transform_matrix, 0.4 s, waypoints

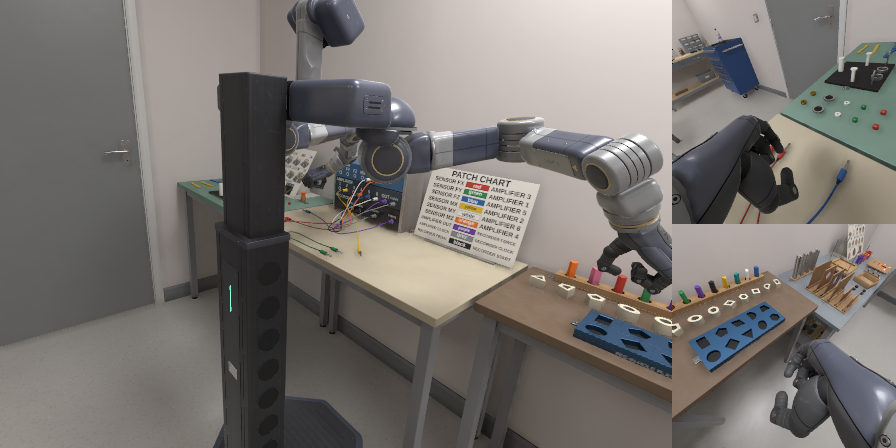R 243 -638 248, 30 32 -90, 42 -89 -18, 10, tips 17 29 106, 18 65 108, 6 43 74, -10 40 66, -21 39 59. L 487 544 147, 11 40 -91, 87 -48 -11, 11, tips 17 -28 106, 17 -66 107, 7 -44 74, -10 -41 65, -22 -39 59. Base. Camera -504 -718 496, 64 70 -30, 75 -66 6
right matrix: 0.858 0.417 0.300 0.243 0.323 -0.892 0.318 -0.638 0.400 -0.176 -0.900 0.248; gripper: 0.010; thumb: 0.017 0.029 0.106; index: 0.018 0.065 0.108; middle: 0.006 0.043 0.074; ring: -0.010 0.040 0.066; little: -0.021 0.039 0.059
left matrix: 0.485 0.868 0.108 0.487 0.780 -0.485 0.396 0.544 0.396 -0.107 -0.912 0.147; gripper: 0.011; thumb: 0.017 -0.028 0.106; index: 0.017 -0.066 0.107; middle: 0.007 -0.044 0.074; ring: -0.010 -0.041 0.065; little: -0.022 -0.039 0.059
base: 0.000 0.000 0.000

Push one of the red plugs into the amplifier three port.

right matrix: 0.858 0.417 0.300 0.243 0.322 -0.892 0.318 -0.638 0.400 -0.176 -0.900 0.248; middle: 0.006 0.043 0.075; ring: -0.010 0.041 0.065; little: -0.022 0.039 0.059
left matrix: 0.078 0.997 -0.001 0.416 0.912 -0.071 0.404 0.550 0.403 -0.032 -0.915 0.107; middle: 0.007 -0.044 0.073; ring: -0.010 -0.040 0.065; little: -0.021 -0.040 0.060
